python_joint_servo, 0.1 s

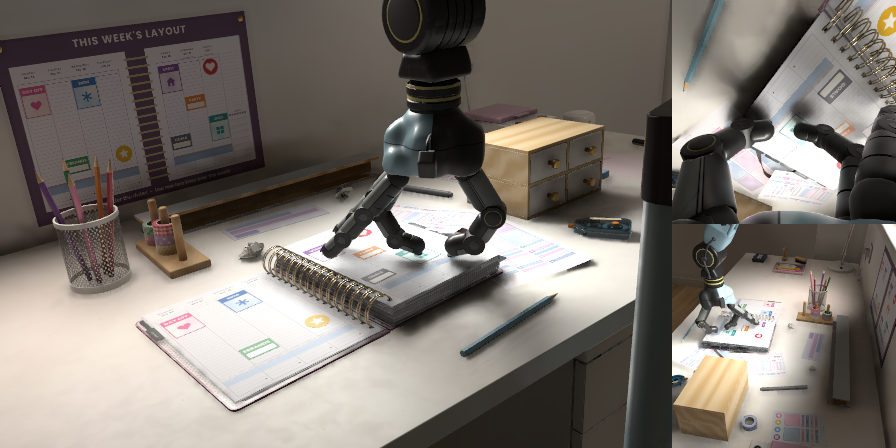R joints 30 80 -9 128 -21 -31 -39, 315 -220 38, 3 1 -100, 89 45 3, 23, tips 0 -24 158, 30 122 159, 0 22 160, -30 123 158. Torso joints 802. Base. Camera -101 385 361, 65 -68 -36, -74 -66 -9
arm.servo_j([0.515, 1.394, -0.165, 2.228, -0.369, -0.533, -0.680])
arm.gripper.move(0.023)
arm.move_thumb(0.000, -0.024, 0.158)
arm.move_index(0.030, 0.122, 0.159)
arm.move_middle(0.000, 0.022, 0.160)
arm.move_ring(-0.030, 0.123, 0.158)
torso.move(0.802)
base.move(0.000, 0.000, 0.000)

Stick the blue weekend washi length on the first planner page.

arm.servo_j([0.523, 1.392, -0.167, 2.223, -0.377, -0.526, -0.680])
arm.move_index(0.030, 0.125, 0.156)
arm.move_middle(0.000, 0.023, 0.161)
arm.move_ring(-0.030, 0.126, 0.157)
